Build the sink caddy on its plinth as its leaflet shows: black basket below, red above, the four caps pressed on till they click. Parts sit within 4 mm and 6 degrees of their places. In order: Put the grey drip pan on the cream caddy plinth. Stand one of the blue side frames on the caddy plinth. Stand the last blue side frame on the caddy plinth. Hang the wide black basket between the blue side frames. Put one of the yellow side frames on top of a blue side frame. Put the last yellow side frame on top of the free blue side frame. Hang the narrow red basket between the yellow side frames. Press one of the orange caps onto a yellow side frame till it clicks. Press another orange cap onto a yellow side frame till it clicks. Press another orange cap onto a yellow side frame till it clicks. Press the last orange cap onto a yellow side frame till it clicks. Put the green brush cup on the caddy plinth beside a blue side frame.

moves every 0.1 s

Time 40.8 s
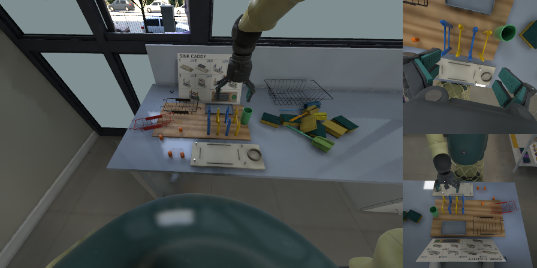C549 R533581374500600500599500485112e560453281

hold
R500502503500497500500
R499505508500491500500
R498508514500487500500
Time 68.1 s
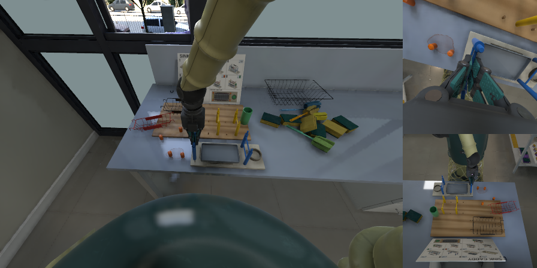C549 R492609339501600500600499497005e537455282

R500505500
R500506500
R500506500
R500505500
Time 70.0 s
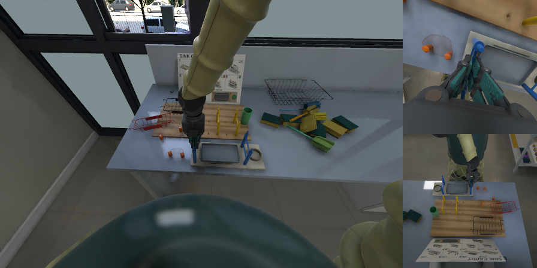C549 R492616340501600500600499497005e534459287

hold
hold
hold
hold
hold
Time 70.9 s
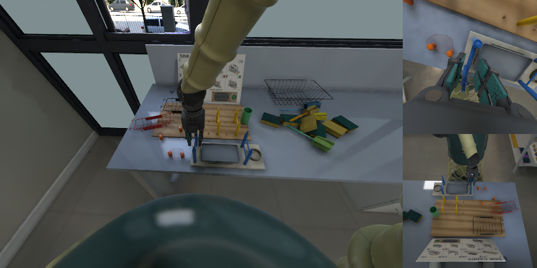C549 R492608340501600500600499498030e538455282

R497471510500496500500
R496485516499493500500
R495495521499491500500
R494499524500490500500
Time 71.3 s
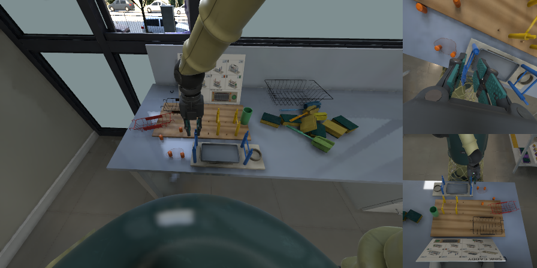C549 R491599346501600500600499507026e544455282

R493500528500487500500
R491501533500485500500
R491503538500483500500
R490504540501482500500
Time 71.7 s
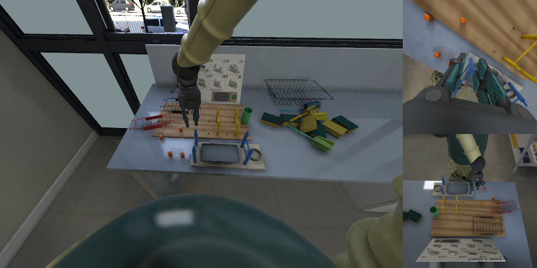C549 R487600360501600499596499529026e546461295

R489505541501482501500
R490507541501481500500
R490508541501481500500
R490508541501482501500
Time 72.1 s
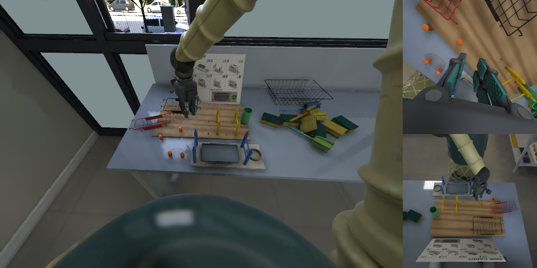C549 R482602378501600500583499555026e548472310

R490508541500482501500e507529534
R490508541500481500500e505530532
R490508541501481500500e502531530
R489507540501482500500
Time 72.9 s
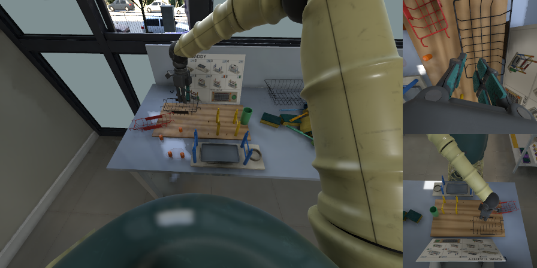C549 R473609414500600499540501591026e548500336

R489508541501482500500
R490508540501482501500
R490510538501482501500
R491512535501484500500
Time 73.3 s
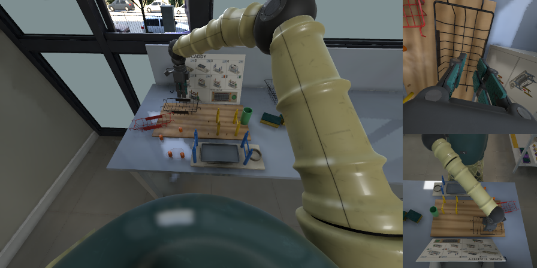C549 R469613432500600499514501599026e543517345

R493515523501490500500e489530512
R496516510501495500500
R499509502
hold
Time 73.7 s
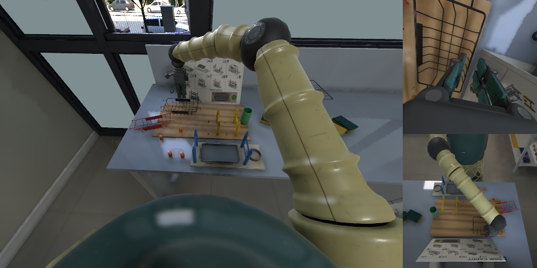C549 R467619438500600499503501600026e539527349

hold
hold
hold
R500504500
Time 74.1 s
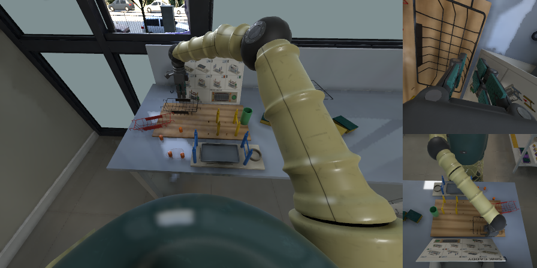C549 R467619438500600499503501600026e539527348

R500509500
R500515499
R500517499
R500515500501500500500
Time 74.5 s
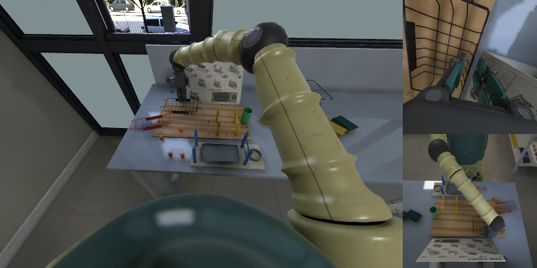C549 R467625438500600499503501600026e539529349

R500510500
R500505500
hold
hold
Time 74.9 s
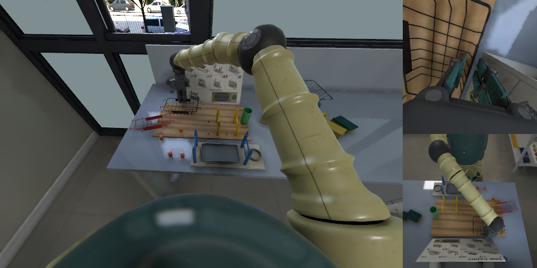C549 R467627438500600500503500600026e539530350

R500499500500500500474
hold
hold
hold
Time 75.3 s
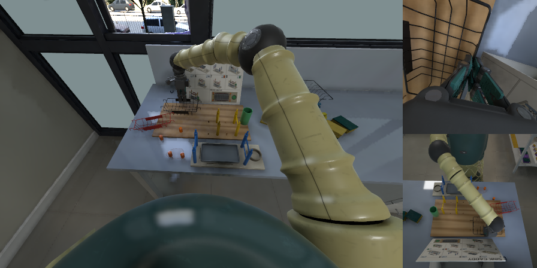C549 R467627438500600500503500600004e539530350

hold
hold
R500492499
R500483499
R501471498
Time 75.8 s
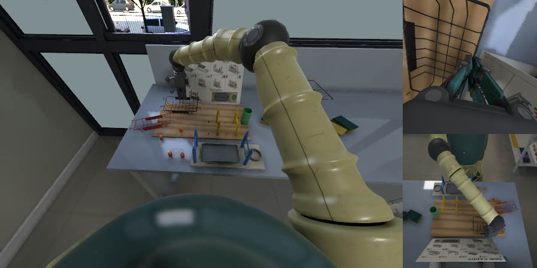C549 R467622438500600500503500600004e539528349

R502465497e506483494
R503467495
R505474492499500500500
R512477482
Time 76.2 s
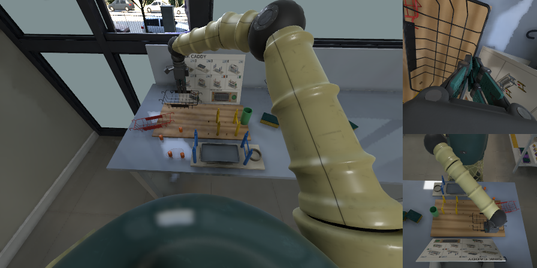C549 R470609435500600500503500600004e542520346

R519476470498500500500
R524477461
R526481458498500500500e537465480
R527483457497500500500
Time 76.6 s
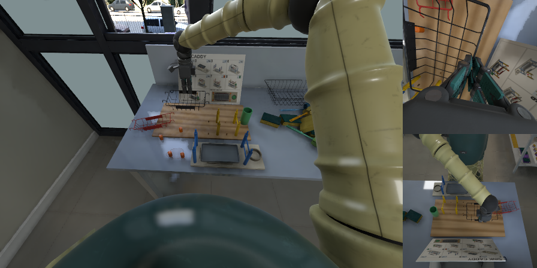C549 R480600418500600499503501600004e556503338

R527484456
R527485455497500500500
R527487455497500500500
R528490455497500500500
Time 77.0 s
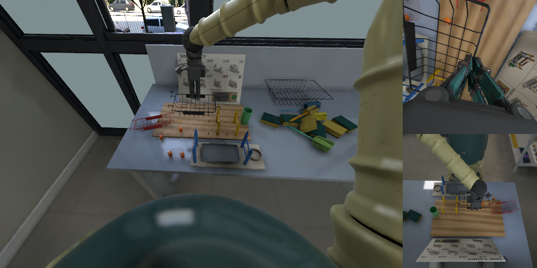C549 R493594399500600497503503600004e571489327

R529491455497500500500e535480475
R528494454497500500500e535483476
R528497454e532484475
R528499454497500500500
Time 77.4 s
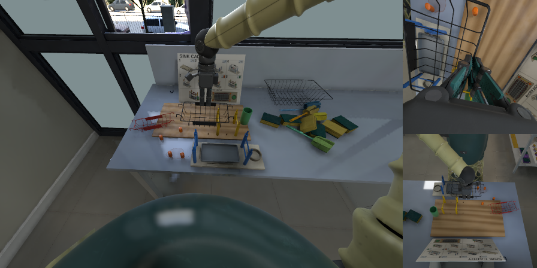C549 R504593382500600495503505600004e585481315

R528500454
R529501455497500500500
R528502456
R523507463e524496481
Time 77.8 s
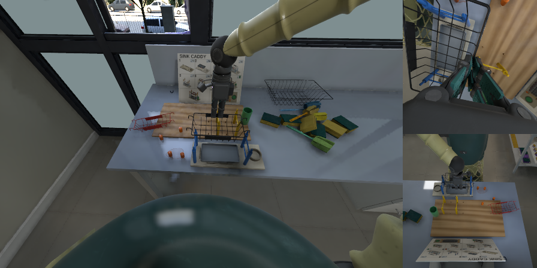C549 R517594360499600493504507600004e598475303

R517515472498500499500e516501491
R510527485
R503536494
R500532498
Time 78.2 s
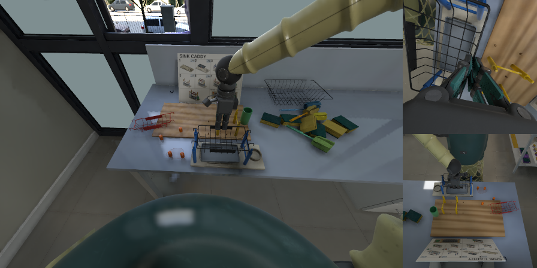C549 R521606354500600491504509600004e601476303

R500521499
R500509500
hold
hold
hold
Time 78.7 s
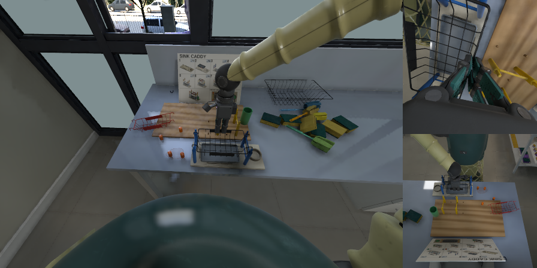C549 R521610355500600491504509600004e599478306

hold
R500504500
R501509500499500500500
R501511500
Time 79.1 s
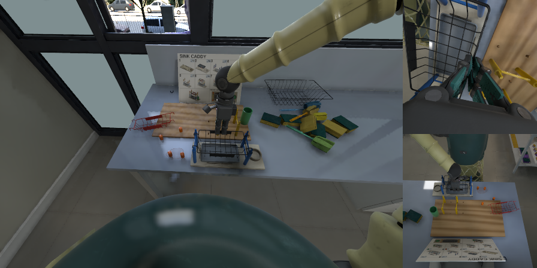C549 R522612355500600491504509600004e599479307

R500511500
R499510500
R500508500
R500504500
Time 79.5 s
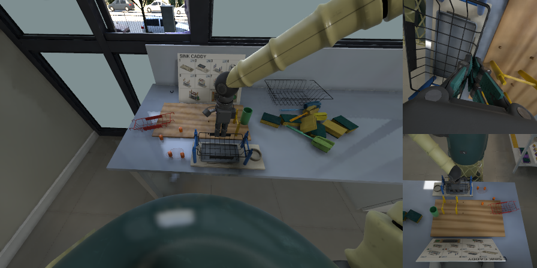C549 R522617355500600490503510599004e597480310

hold
hold
R500500500500500500518
hold
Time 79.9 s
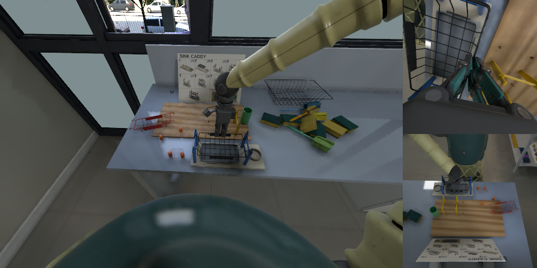C549 R522617355500600491503509600010e597480310

hold
hold
hold
hold
R500492500e506500497
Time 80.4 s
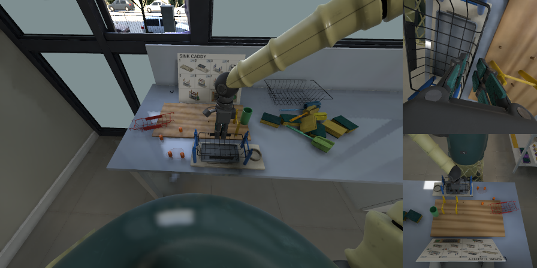C549 R522617355500600491503509599024e597480310

R500483500
R502475502500503500500
R503472504501507500506
R506479507501512500500
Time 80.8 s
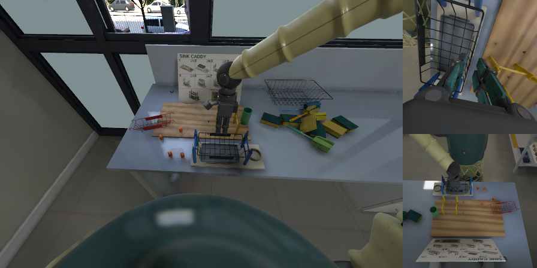C549 R522607356499600491509509599028e600477304

R509489510501516500500
R510497511500518500500
R510499511500518499500
R509499511501518499500e496495496
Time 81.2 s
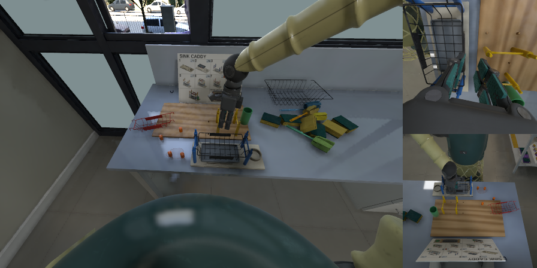C549 R527604360497600492534508594030e600474301

R510500511501519499500
R510500510501519499500
R510500510501518499500
R509500511501518499500
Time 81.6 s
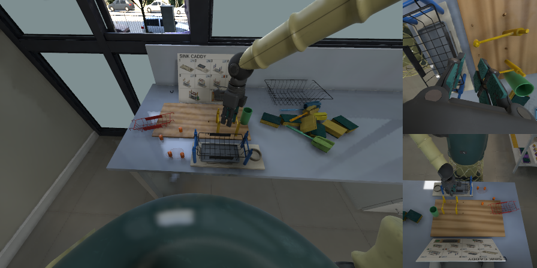C549 R531604365497600495559506580030e597471299

R510500511501518499500
R511500511501518499500
R510500511501518499500
R510500511501518499500
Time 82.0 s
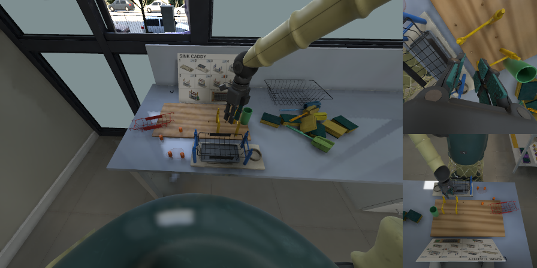C549 R536604370496600497579505561030e592469298

R510500511501518499500e490496499
R510500510501518499500e489496500
R510500510501518498500e487496500
R509500511500518498500e486497501
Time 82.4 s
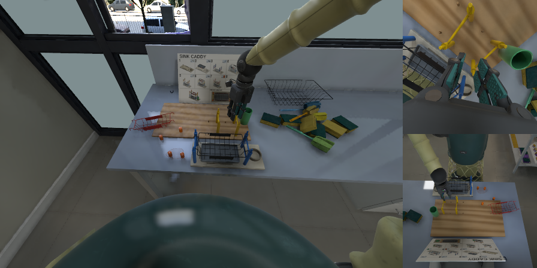C549 R540604375497600499593503537030e588467298

R510501511500518499500
R510500511500518499500
R510501510500518498500
R509507509501516498500
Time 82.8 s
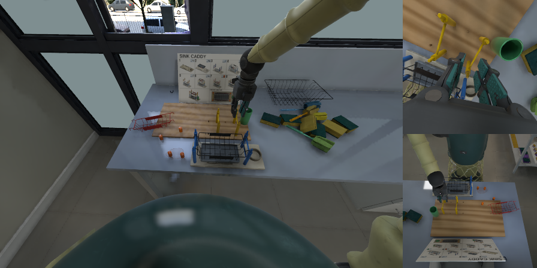C549 R544605379499600499600501510030e581466299

R507514508501514499500
R504518505500508500500
R502517502
R500510499
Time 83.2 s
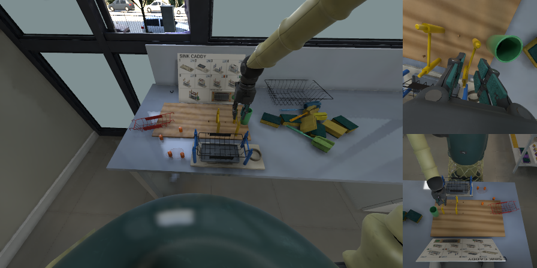C549 R547612382499600500600501497030e578469303

R499503499
hold
R500500500
hold
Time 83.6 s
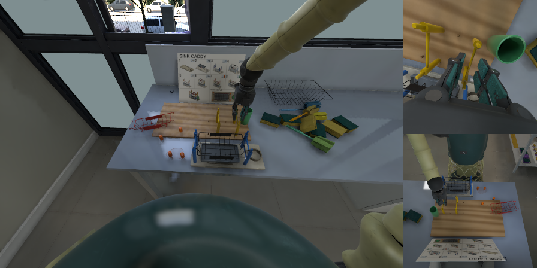C549 R546612382500600500600500497030e578469304

hold
R500507499
R501515499500501499500
R501519500
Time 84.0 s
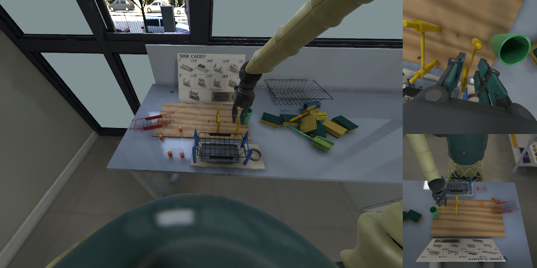C549 R547617381500600500600500496030e576470305

R500517500500500500500
R500509500
hold
hold
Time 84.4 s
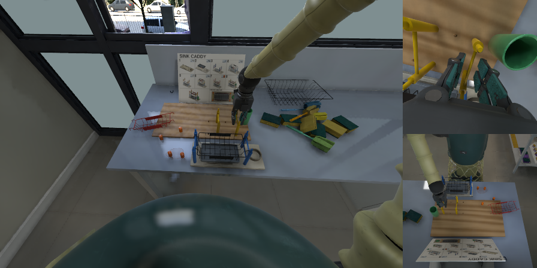C549 R547620382500600500600500496030e576472308

R499500500500500500470
hold
hold
hold
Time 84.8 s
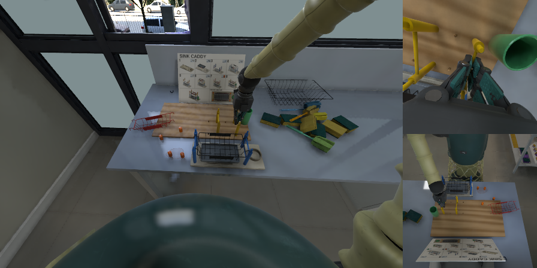C549 R547620382500600500600500496004e576472308

hold
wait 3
R500491500
R500480499e506491488
R500465495e509484477
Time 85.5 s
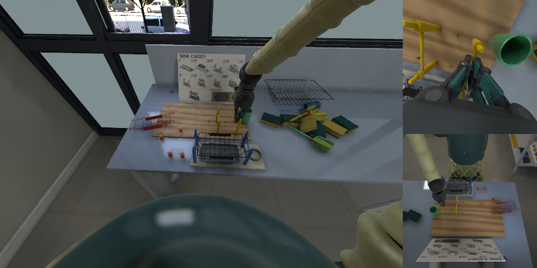C549 R547615381500600500600500496004e577470306

R501454490e509478467
R501450482e509476459
R501451474e510476455
R502458466e510477453
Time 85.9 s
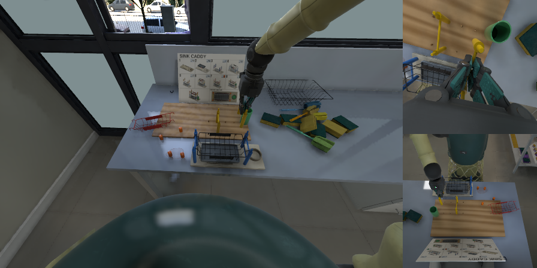C549 R548593372500600501600500496004e581460289

R503466459e509479452
R503479451e508482453
R503490447e507485455
R503497447e506488458
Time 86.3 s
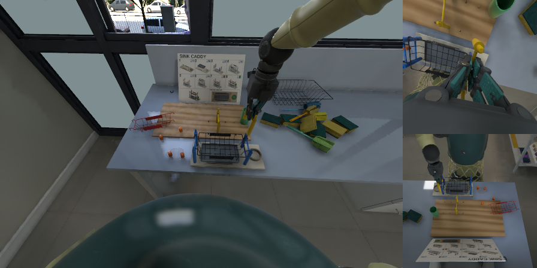C549 R549586351500600501600500496004e584452268

R503501451e506491463
R502505466499499500500e504494478
R501508482e501498493
R500507494e499500500
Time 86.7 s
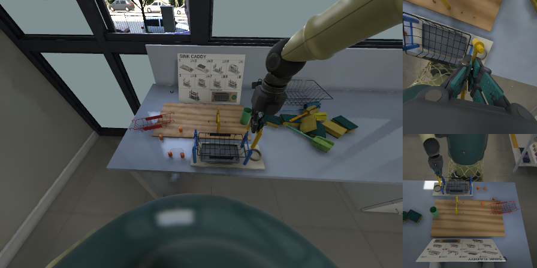C549 R550588338500600500600500497004e586449257

Re499500501
hold
hold
hold
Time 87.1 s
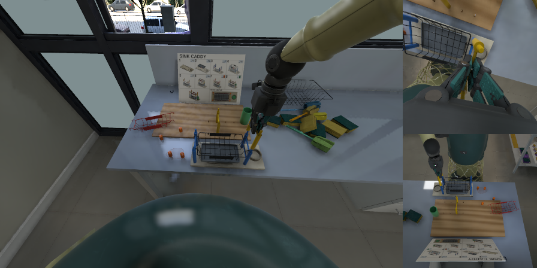C549 R550588338500600500600500497004e586449257

hold
R500500499500501500500
R500501498500501499500
hold
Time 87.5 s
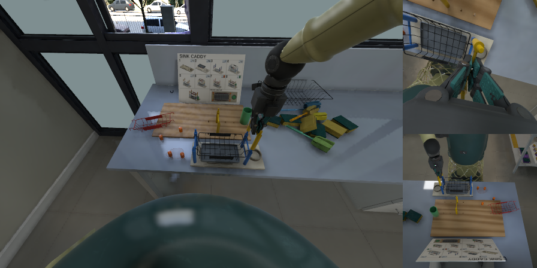C549 R550589338501600500600499496004e585449257

R499502499
R500504499
R500505500
R500505500
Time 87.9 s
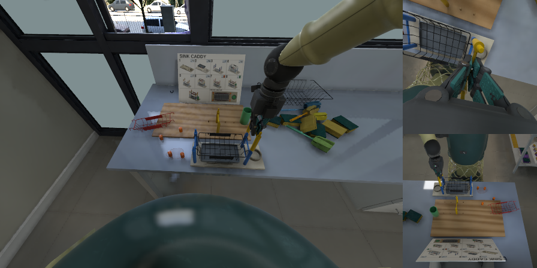C549 R550590337501600500600499496004e584449258

R500505500
R500506500
R499506500
R499505500
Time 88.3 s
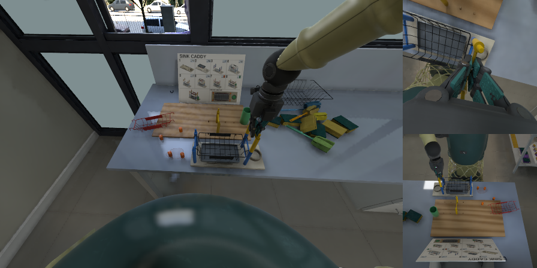C549 R550593338501600500600499496004e583449260

R500505499
R500505499
R500505500
R500505500
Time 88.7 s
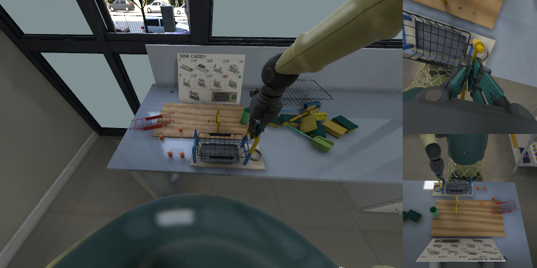C549 R550595338501600500600499496004e582450262

R499505500
R500500500
hold
hold
